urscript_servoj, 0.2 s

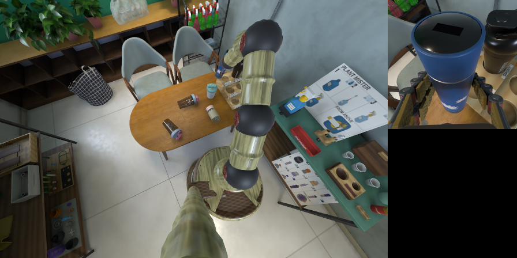R joints 9 43 9 92 29 -10 -8, 849 -153 282, 68 -19 -71, -44 -88 -19, 64. Torso joints 213. Camera 37 184 1058, 35 -4 -93, -11 -99 0
servoj([0.1580, 0.7534, 0.1527, 1.6038, 0.4995, -0.1736, -0.1391])
rq_move(132)
set_torso([0.213])

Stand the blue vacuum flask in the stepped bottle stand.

servoj([0.1858, 0.8045, 0.1665, 1.5880, 0.4416, -0.2845, -0.2270])
rq_move(150)
